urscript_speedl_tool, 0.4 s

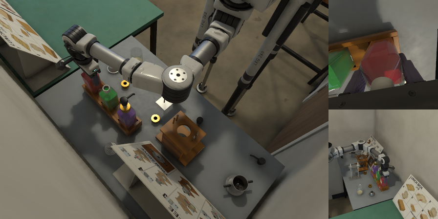R -252 792 532, 0 100 0, -71 0 70, 56. Base. Camera 899, 5 89 45, 100 -6 0

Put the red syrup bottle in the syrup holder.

speedl(in_tool([-0.001, 0.000, 0.056, 0.00, 0.00, 0.00]), a=5)
rq_move(148)
set_base([0.000, 0.000, 0.000])
